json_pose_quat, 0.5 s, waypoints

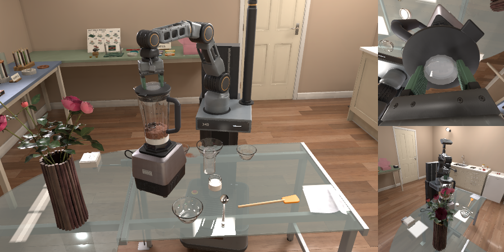R 472 -238 519, -1 0 -100, 50 -86 -1, 63. Base. Camera 1635 140 927, -88 -17 -45, -18 98 -3
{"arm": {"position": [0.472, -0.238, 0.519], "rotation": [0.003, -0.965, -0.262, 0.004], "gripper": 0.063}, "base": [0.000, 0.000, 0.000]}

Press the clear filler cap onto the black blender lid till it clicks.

{"arm": {"position": [0.472, -0.238, 0.520], "rotation": [0.003, -0.965, -0.262, 0.006], "gripper": 0.053}}
